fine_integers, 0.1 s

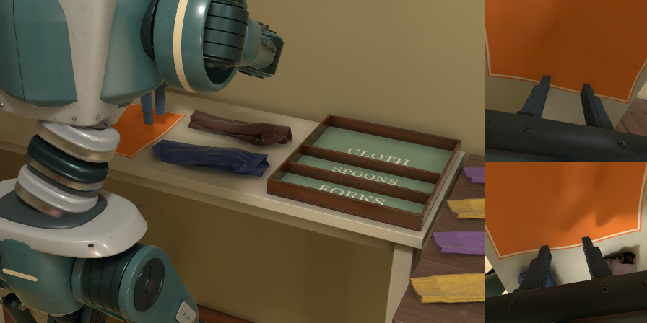R 434 91 49, 1 -1 -100, 100 -1 1, 44. L 434 294 48, -1 0 -100, -100 2 1, 44. Base. Camera -886 -650 719, 82 33 -46, 38 -93 1
43376,9129,4879,22278,21997,-13,4440,43385,29413,4757,21951,-22329,-56,4354,0,0,0

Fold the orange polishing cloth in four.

43237,9186,4023,22277,21997,-19,4140,43380,29579,3905,21953,-22327,-62,4354,-3,12,3
